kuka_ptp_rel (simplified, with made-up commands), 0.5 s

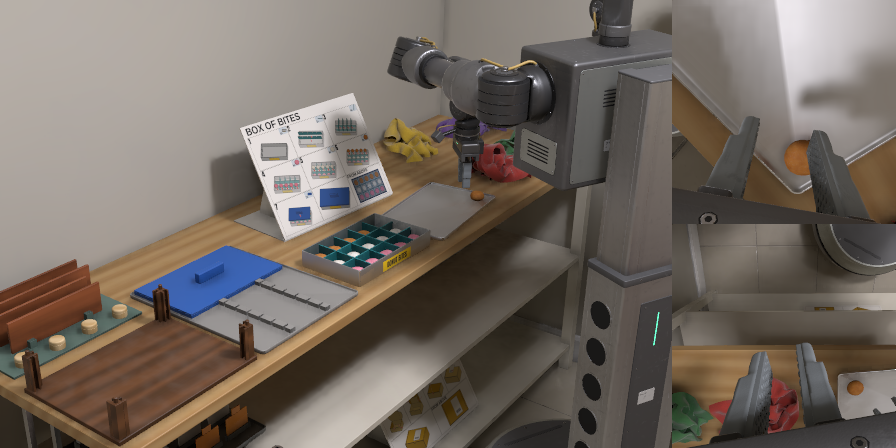R joints 139 42 -122 137 -67 26 142, 381 -280 317, 1 0 -100, -62 78 0, 20. L joints 90 2 -110 85 -70 2 62, 514 36 75, 0 0 -100, 94 -35 0, 37. Torso joints 762. Camera -1438 1388 991, 82 -41 -41, -45 -89 -1

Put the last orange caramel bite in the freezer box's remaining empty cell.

R: PTP_REL {A1 -0.01, A2 -0.04, A3 0.02, A4 0.02, A5 0.02, A6 -0.01, A7 0.06}
L: PTP_REL {A1 -2.49, A2 -8.06, A3 -1.23, A4 -12.31, A5 0.78, A6 2.06, A7 -3.39}
